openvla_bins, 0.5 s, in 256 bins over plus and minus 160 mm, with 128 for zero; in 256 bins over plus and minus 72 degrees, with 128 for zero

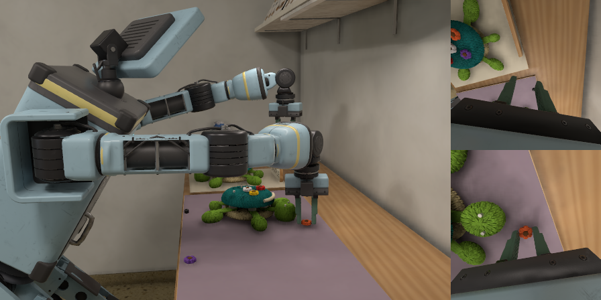R 218 186 1120, 4 98 19, 99 -1 -14, 28. L 217 -49 1496, 3 98 18, 92 4 -39, 39. Base. Camera 440, -3 -98 -19

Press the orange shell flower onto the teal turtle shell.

104 58 125 128 136 130 2 128 128 128 128 128 128 90 128 128 128
